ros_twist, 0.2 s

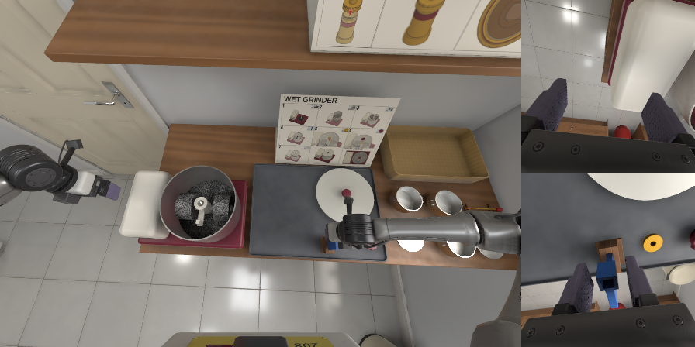R 268 -257 955, 0 0 -100, -4 -100 0, 43. L 370 459 1132, 0 0 -100, -5 -100 0, 94. Base. Head 0 69. Camera 216 0 1672, 36 0 -93, 0 -100 0

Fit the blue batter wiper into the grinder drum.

right_twist: {linear: {x: 0.000, y: 0.001, z: -0.020}, angular: {x: 0.00, y: 0.00, z: 0.00}}
right_gripper: {position: 0.043}
left_twist: {linear: {x: 0.000, y: 0.000, z: 0.000}, angular: {x: 0.00, y: 0.00, z: 0.00}}
left_gripper: {position: 0.094}
cmd_vel: {linear: {x: 0.000, y: 0.000}, angular: {z: 0.00}}
head: {pan: 0.00, tilt: 0.00}
